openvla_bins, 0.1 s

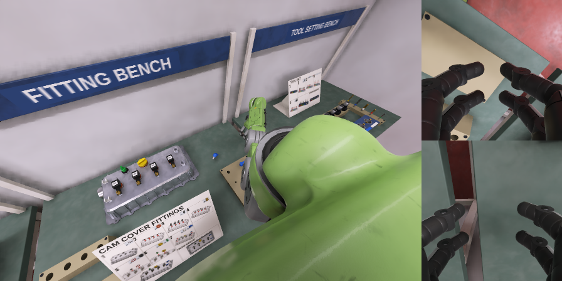R 257 -41 970, 0 62 79, -86 40 -31, 56, tips 19 -36 147, 18 36 147, -18 36 147, -18 -36 147. L -463 624 332, 0 62 78, -46 69 -55, 16, tips 18 16 147, 18 -16 147, -18 -16 147, -18 17 147. Base. Head -38 52. Camera 813, 0 -62 -79

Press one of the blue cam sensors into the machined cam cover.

127 128 127 128 128 128 114 128 128 128 128 128 128 128 128 128 128 128 128 127 129 128 128 128 128 34 128 128 128 128 128 128 128 128 128 128 128 128 128 128 128 128 128
